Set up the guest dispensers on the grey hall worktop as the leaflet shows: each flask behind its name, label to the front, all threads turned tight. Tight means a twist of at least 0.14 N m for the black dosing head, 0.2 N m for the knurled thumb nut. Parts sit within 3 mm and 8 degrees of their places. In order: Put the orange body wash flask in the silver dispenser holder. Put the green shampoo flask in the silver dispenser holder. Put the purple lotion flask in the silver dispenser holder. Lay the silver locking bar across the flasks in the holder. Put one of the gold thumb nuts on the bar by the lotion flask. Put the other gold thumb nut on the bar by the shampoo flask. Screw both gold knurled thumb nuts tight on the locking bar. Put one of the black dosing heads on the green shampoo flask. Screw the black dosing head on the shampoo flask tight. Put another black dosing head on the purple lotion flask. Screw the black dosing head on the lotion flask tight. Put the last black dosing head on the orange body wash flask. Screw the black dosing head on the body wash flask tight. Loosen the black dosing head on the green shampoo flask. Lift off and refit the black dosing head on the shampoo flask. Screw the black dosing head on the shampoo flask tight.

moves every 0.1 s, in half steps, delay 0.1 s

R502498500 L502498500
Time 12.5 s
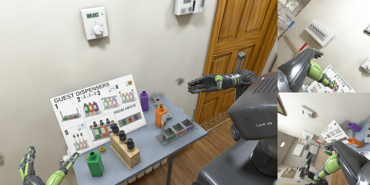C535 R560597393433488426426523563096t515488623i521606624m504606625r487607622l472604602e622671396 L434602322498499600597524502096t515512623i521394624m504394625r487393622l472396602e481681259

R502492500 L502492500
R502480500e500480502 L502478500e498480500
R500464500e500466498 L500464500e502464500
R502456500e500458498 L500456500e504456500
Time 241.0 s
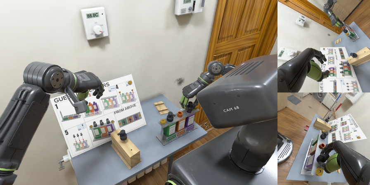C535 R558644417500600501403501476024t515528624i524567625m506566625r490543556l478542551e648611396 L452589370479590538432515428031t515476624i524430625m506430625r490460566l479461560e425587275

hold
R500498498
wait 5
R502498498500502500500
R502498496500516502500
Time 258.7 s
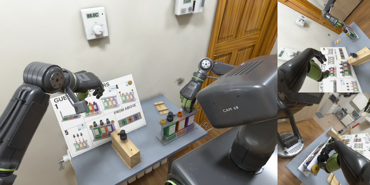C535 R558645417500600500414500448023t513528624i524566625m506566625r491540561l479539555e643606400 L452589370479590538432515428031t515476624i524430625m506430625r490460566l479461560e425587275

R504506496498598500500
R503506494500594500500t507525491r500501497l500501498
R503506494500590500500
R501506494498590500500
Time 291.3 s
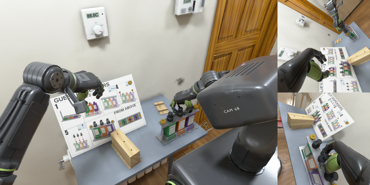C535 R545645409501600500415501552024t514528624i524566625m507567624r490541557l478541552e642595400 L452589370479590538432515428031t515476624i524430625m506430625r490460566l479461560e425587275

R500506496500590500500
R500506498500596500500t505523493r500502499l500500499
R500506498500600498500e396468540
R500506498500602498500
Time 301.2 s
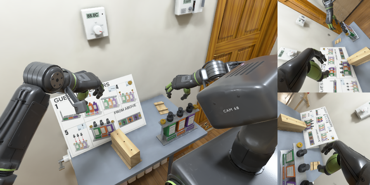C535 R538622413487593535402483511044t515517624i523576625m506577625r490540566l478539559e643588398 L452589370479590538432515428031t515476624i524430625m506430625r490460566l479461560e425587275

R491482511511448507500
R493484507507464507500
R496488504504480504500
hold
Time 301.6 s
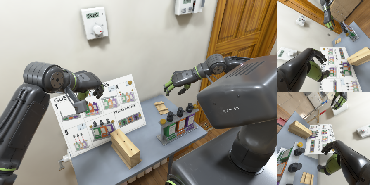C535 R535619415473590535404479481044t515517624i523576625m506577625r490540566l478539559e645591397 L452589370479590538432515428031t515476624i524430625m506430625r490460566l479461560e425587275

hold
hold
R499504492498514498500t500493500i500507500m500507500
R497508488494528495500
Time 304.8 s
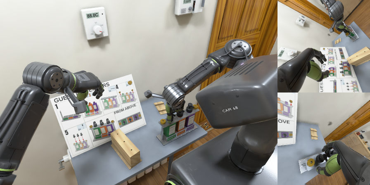C535 R531644400500600500531500595058t515511624i523583625m507583625r490540566l478539559e588570405 L452589370479590538432515428031t515476624i524430625m506430625r490460566l479461560e425587275

R504514498
hold
R502498498
Rt500513500i500488500m500488500
hold
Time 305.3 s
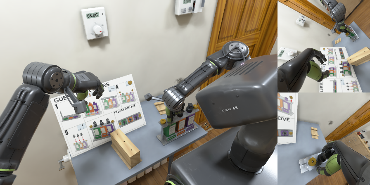C535 R531646400500600500531500595057t515511624i523582625m507583625r490540566l478539559e588571406 L452589369479590538432515428031t515476624i524430625m506430625r490460566l479461560e425587275

Rt500512500i500488500m500488500
Rt500510500m500490500
Rt500503500i500499500m500495500
Rt500504500m500501500
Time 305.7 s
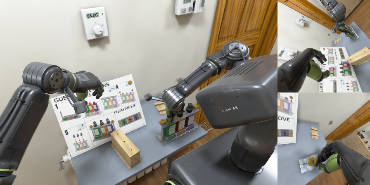C535 R531646401500600500531500595028t515526625i524570626m507568626r490540566l478539559e588571406 L452589370479590538432515428031t515476624i524430625m506430625r490460566l479461560e425587275

Rt500505499i500495499m500497499
Rt501517495i499489498m499490497r500500498l501500498
Rt503525491i498484496m499485495r500500497
Rt502521492i498486496m499488495r500500497l501500497
Rt503519494i498488497m500490496r500500497
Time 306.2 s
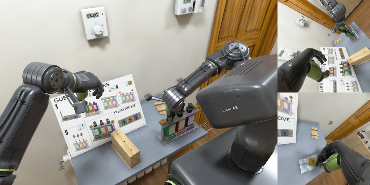C535 R531646400500600500531500595023t514530624i524569626m506566625r490540563l479539557e588571406 L452589370479590538432515428031t515476624i524430625m506430625r490460566l479461560e425587275

Rt503520493i498487496m500489496r500500497l500500498
Rt504523492i498486496m500488496r500500497l500500498
Rt504526490i498484495m500487495r500500497l500501498
Rt505528489m500486494r500501497l500501498
Ri498483495l500501498
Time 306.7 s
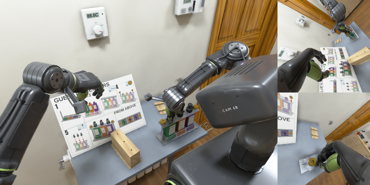C535 R531646401500600500531500595023t514530624i524569625m506566625r490540559l479540554e588571406 L452589370479590538432515428031t515476624i524430625m506430625r490460566l479461560e425587275

Rr500501498l500501498
R500498500500494500500
R498498502500482500500
R496498502500470502500t504527489r499501499l500501499
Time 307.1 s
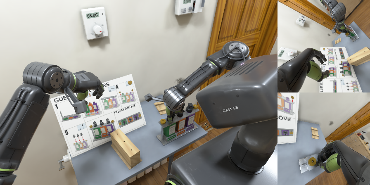C535 R531646401501600500525500597023t515530624i524569625m506566625r490541557l478541552e589571406 L452589369479590538432515428031t515476624i524430625m506430625r490460566l479461560e425587275

R496498502500462502500e532498503
R496496502500452502500
R494496501500440502500t500527489m500488495r500502499
R494496501502430502500e570512505
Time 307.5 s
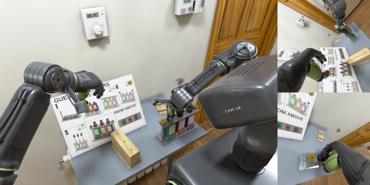C535 R532646401501600499491501600022t519529624i523569625m506564625r490542556l478542551e599572407 L452589370479590538432515428031t515476624i524430625m506430625r490460566l479461560e425587275

R494496499502422504500
R494496497500412504500t498527489i499484495m500490495e595522495
R496496496500404502500t501526490i498485495
R496496496500406502500t504526491i498487496m500489496
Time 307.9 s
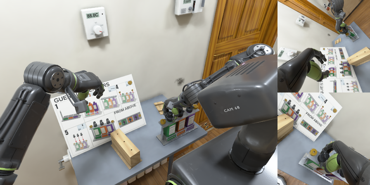C535 R531646401501600500434501575023t511529623i524567625m506566625r490543556l478542551e618577406 L452589370479590538432514428031t515476624i524430625m506430625r490460566l479461560e425587275

R498496496500416504500e564516484
R498496496500424504500t507527490
R498494496500428502500
R496494496500432502500
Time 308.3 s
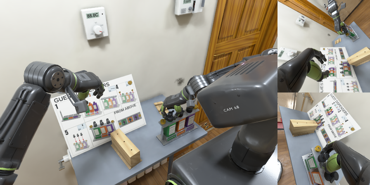C535 R531646402501600500403501525023t512529624i524567625m506566625r490543556l478542551e628580404 L452589370479590538432514428031t515476624i524430625m506430625r490460566l479461560e425587275

R496494496500432504500t506526491e507538509
R498494496500428504500t506525491e498564518
R499494494500424502500m500491496e484580525
R499494492500416500500t502525491
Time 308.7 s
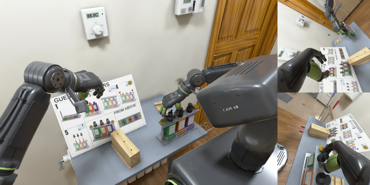C535 R531646402500600500404500473023t517528624i523568625m506564625r490543556l478542551e628592407 L452589370479590538432514428031t515476624i524430625m506430625r490460566l479461560e425587275

R499496492500408500500t500525491i499487496
R501494494500402500500
R501494494500398500500
R503496492498406500500e414512518
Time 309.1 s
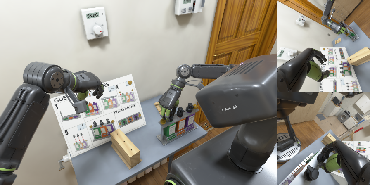C535 R530646403499600501445500417021t518529624i523569625m504561624r490543556l478542551e614599412 L452589370479590538432515428031t515476624i524430625m506430625r490460566l479461560e425587275

R505496490498430498500t498524491i498484495m502496498e435502510
R507496491500458498500t496523492m502497499e455500506
R507496493500480498500e478496502
Rt497523492i498485496e488498501
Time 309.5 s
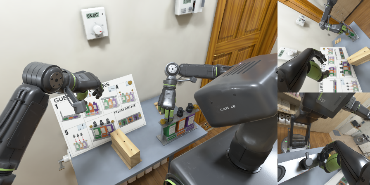C535 R530646402499600500476499403022t515529624i523568625m506563624r490543556l478542551e606599413 L452589370479590538432515428031t515476624i524430625m506430625r490460566l479461560e425587275

hold
R504496496500498498500t502523492i499487496
Rt502514496i499492498m500496498
R506496499500502498500t501502500i499499500m500499500
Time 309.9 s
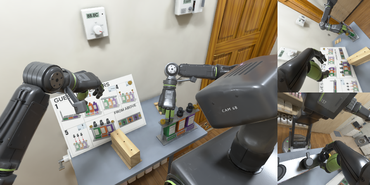C535 R530646402499600500477500403022t513529624i524568625m506564625r490543556l478542551e605600413 L452589370479590538432515428031t515476624i524430625m506430625r490460566l479461560e425587275

R508494499500510498500t501498500i499502500m500501500
R508488499500522498500t501497500i499504500m500503500
R508486499500544500500t501492500i500508500m500508500r500499501l500499501
R508486499500578500500t502490500i500508500m500511500r500499502l501498504e572488487
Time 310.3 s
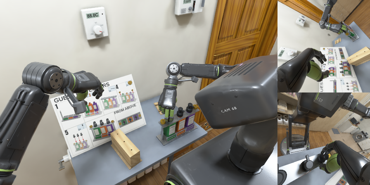C535 R531644402500600500459500409032t513524624i523573626m506569625r490543556l478542551e611599413 L452589369479590538432515428031t515476624i524430625m506430625r490460566l479461560e425587275

R506490499500602498500t502493500i500503500m501508500r500498506l500499503e582480480
R504494498500604500500t501498500m501503500r500499504l501498505e579478475
R502498496500598500500r500497504l500500503e565470474
R500498496500588500500r500498504l500500503
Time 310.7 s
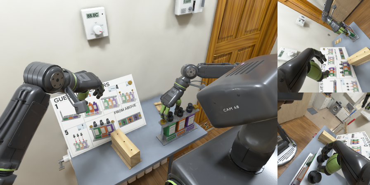C535 R532643402501600500408501461044t515517624i523576626m507576625r490541561l478540556e627593408 L452589370479590538432515428031t515476624i524430625m506430625r490460566l479461560e425587275

R500498496500578502500l500500502
R500498496500574502500e515470487
R502500496498574500500r500501501
R500500496498574500500r500501501l501500501e486486503
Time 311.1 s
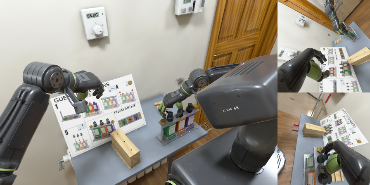C535 R532643401500600500402500518043t515518624i523576626m507576625r490539565l478540558e631587405 L452589370479590538432515428031t515476624i524430625m506430625r490460566l479461560e425587275

R500500498500574500500r500501501
R500498498500582498500r500500501l500499501
R498498498500590498500l500499501
R498498498500598498500
